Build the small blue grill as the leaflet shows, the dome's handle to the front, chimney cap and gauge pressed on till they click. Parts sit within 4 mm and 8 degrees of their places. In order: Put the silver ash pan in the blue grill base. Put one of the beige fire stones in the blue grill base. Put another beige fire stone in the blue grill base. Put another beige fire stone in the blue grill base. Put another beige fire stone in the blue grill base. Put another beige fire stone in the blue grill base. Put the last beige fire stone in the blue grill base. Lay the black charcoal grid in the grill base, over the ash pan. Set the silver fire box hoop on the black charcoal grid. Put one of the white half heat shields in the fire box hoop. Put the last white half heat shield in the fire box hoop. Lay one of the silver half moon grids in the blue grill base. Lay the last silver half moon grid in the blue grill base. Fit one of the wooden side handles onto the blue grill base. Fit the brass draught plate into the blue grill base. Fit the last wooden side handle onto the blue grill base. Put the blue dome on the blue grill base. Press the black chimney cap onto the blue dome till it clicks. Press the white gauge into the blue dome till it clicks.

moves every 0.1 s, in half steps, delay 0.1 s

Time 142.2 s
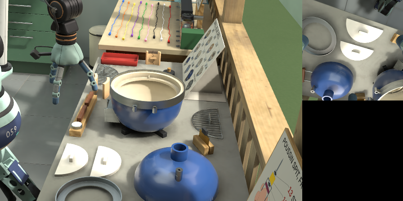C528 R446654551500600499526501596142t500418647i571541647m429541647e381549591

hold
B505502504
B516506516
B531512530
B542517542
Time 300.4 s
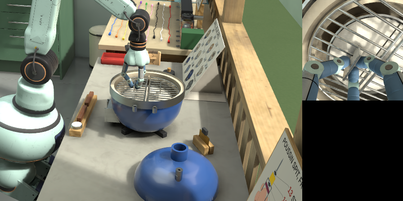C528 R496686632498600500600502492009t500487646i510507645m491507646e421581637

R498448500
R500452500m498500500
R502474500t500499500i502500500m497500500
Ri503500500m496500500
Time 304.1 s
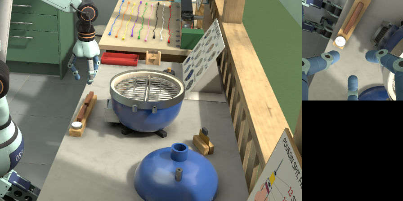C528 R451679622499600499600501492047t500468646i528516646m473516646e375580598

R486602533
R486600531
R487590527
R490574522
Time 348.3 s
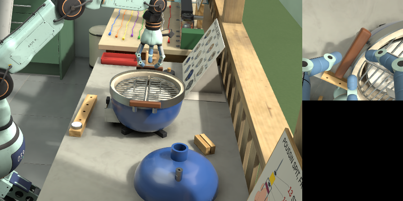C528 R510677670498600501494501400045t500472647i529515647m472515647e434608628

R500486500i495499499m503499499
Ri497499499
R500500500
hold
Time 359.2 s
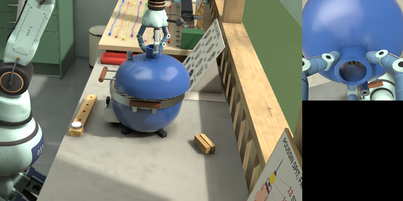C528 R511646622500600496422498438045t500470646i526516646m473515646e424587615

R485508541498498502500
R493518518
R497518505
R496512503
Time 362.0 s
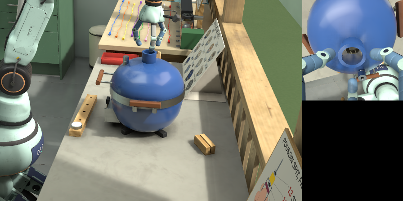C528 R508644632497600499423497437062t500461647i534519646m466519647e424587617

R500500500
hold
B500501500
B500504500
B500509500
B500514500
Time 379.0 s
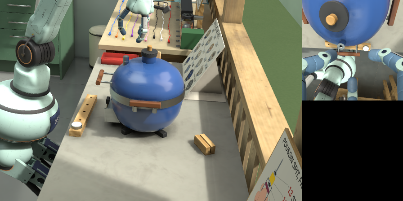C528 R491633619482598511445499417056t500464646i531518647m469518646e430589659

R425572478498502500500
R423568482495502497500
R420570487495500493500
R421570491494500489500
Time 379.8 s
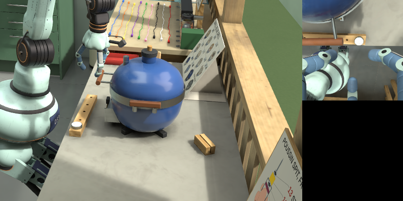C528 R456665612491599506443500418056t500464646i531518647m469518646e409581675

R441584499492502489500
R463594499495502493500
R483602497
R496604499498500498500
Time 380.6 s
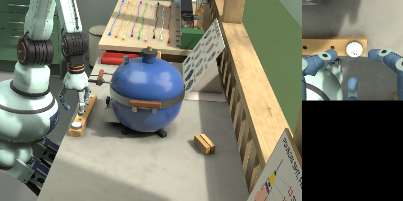C528 R443706612500600500443500418056t500464646i531518647m469518646e414582668

R500526500
hold
hold
R500502500i499499500m501500500
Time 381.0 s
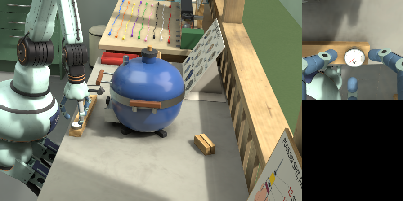C528 R443713612500600500443500418056t500464646i531518647m469518646e417584663

R498516498t500503499i495497499m505498499
R497532496t500514496i482490494m518490494
R497536496500502502500t500506499i493496498m507496498
R498532498t500515496i482490493m518490493
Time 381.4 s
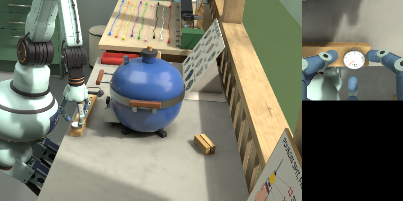C528 R443717612500600500443500418045t500468645i526515645m474515645e419585660

R498518498t500493503i509505504m491505504
Ri511507505m490507505
R500514502t500490503i512509505m488509506
Rt500495501i509507503
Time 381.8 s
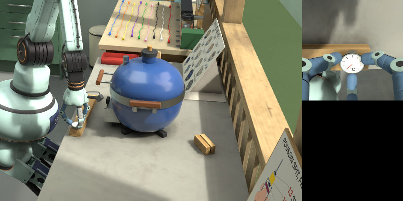C528 R442720611500600500442500419041t500470646i525513645m475513645e421586657

Ri505504501m499501500
R500506500500500500500i505503502m502499499
R502510502i505503502m503498499
R502512502500498500500i506503502
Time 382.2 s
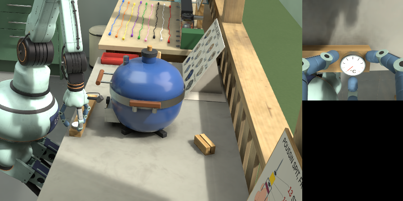C528 R442721611500600500442500419051t500467646i527516646m469518647e422586657

Ri506503502
Rt500497501i507503502
hold
Ri508502503
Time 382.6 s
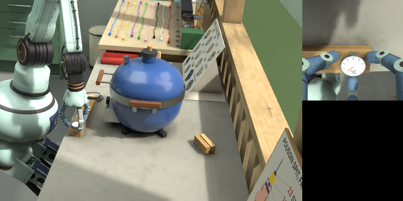C528 R442721611501600500443500418049t500468646i527517646m471517647e422586657

Rt500508501i495495502m510494500
Rt500510498i489492497m515491495
Rt500524491i472482486m530483484
Rt500533481i460475470m539477469
Rt500530483i464479474
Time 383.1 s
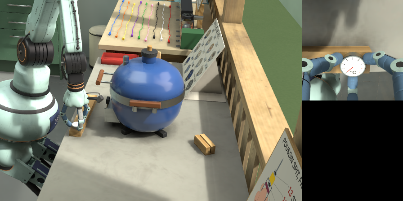C528 R443721611501600500443500418035t500475645i522513645m477513646e422586657

Rt500528484m538478471
Rt500528485i465480476
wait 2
R500488500
R500466502
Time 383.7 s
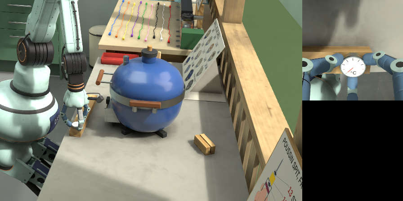C528 R443721611501600500443500418034t500476644i522513644m477513645e422586656

R500438502
R500416500
R500404500
R500396500
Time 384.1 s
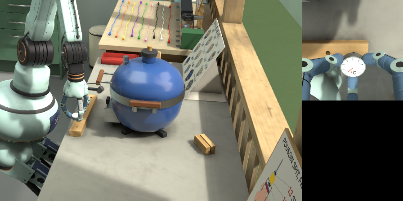C528 R443709612500600500443500418034t500476644i522513644m478513645e415583666

R500394500
R504394501
R527402501505500507500t500527485i464481475
R549408501511498514500
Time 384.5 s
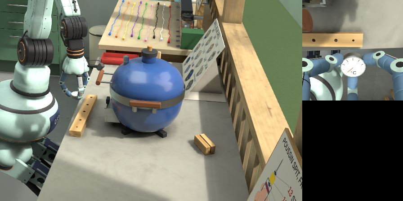C528 R443686612501600499442500418034t500476644i522513644m478513645e406581679

R561414501512498518500
R565416502512498518500
R564416506511498514500
R563414508510498512500
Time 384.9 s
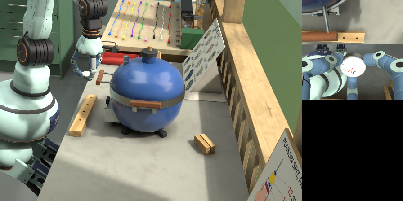C528 R455666612489599506443499418034t500476644i521514644m477513645e409581674

R559412511508500511500
R558412515506500509500
R561418521505498505500
R565428530502496500500
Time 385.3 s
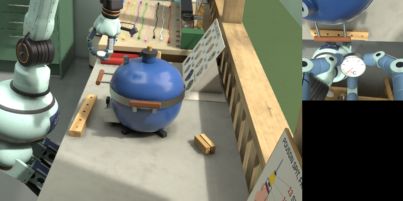C528 R467647614481598511444498417034t500476644i521514644m477512645e416583668

R570456546497496493500
R567490563493498483500
R551528564487498476500
R529554556485498474500i464482476m538478470
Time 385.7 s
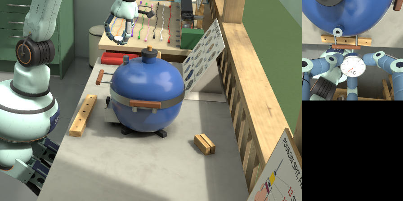C528 R482638624486599508446499416034t500476644i521514644m477512645e418584667

R513556538490498480500
R506546519496500489500
R503528506
R500510502500500498500
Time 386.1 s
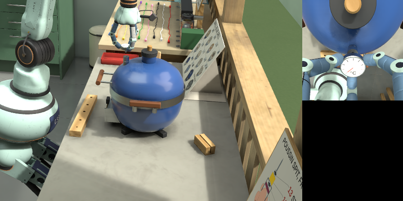C528 R487649632499600500446499416034t500476644i521514644m477512645e410581673

hold
hold
hold
R498504500499498496500
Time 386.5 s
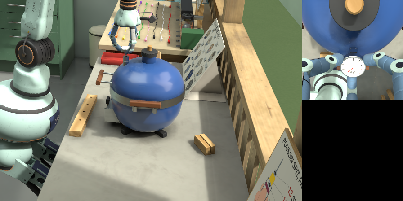C528 R487650632500600499446499416034t500476644i521514644m477512645e409581673

R494506499499496492500
R496508499t499527486m539478469
R498510500
R502512500
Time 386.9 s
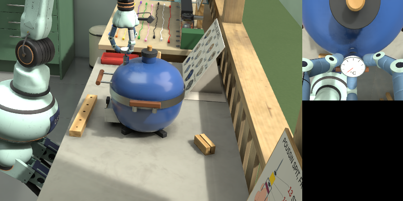C528 R486651632503600499448501415034t500476644i521514644m477512645e407581675

R500512500
R498514500
R498514500t499527486i465481477m540479469
R498512500
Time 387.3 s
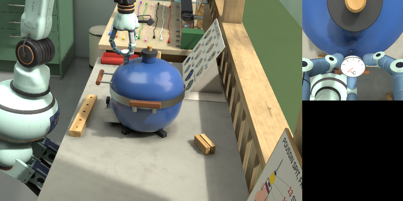C528 R486653632503600499448501415034t500476644i521514644m477512645e407581674

R498512500
R498512500
R498516500
R498520500
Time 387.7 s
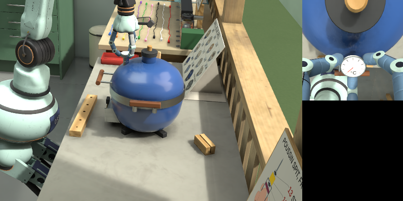C528 R486655632503600499448501415034t500476644i522514644m478512645e408581674

R498524500t500528484i464478474m537479473
R496526501
hold
R498522500
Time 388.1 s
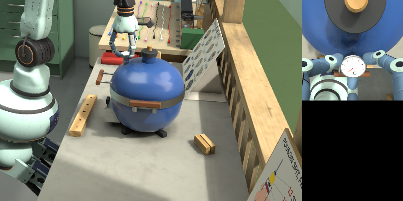C528 R486655632504600498448501415034t500475644i523513644m478512644e408581674

R498518500
R498514500
R498510500
R498504500
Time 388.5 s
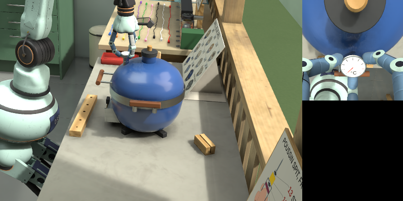C528 R486655632504600498448501415034t500475644i523512644m479513644e408581674

R498502500
R498502500
hold
hold
R498498500
R498496500
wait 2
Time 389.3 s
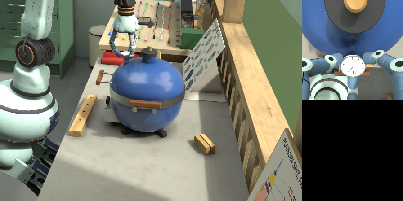C528 R486655632503600499448500415034t500475644i523512644m479513645e408581674

R498500500
hold
hold
hold
R500500500
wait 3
Rt500521490i473485484m527484483
Rt500506498i491495497m509495497
Rt500499500i501500500m499500500
Rt500497500i503501500m498501500
Rt500495500i504503500m495503500
Rt500492501i506504501m493504501
Ri505504501m493504501
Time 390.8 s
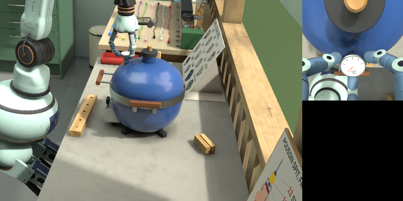C528 R486655632503600499448500415041t500471644i526514645m476514645e408581674

Rt500496501i504503501
R500496500t500498501
R498480500
R498462500
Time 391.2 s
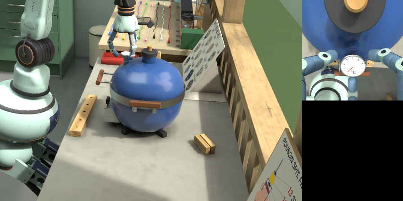C528 R486655632503600499448501415054t500465646i531517646m469518646e408581674

R498450500
R498442500
R500434500
R500434500
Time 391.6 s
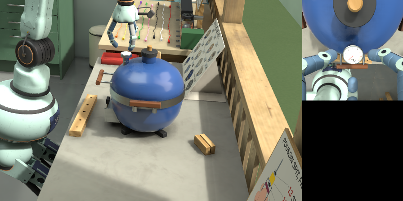C528 R486644632503600499448501415055t500464646i531518646m469518646e407581675

R500448500500498500500
R500466500
R500484500500500500500
hold
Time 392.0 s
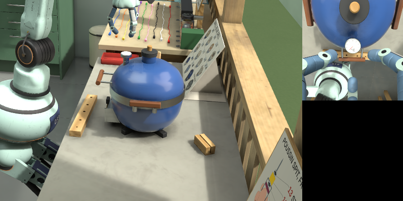C528 R486633632504600499449501414055t500464646i531518646m469518646e407581675

hold
hold
hold
hold
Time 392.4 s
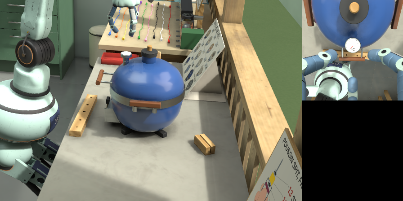C528 R486632632504600499448501414055t500464646i531518646m469518646e407581675

hold
hold
hold
hold
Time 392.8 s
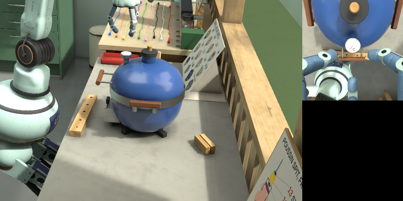C528 R486632632504600499448501414055t500464646i531518646m469518646e407581675

done
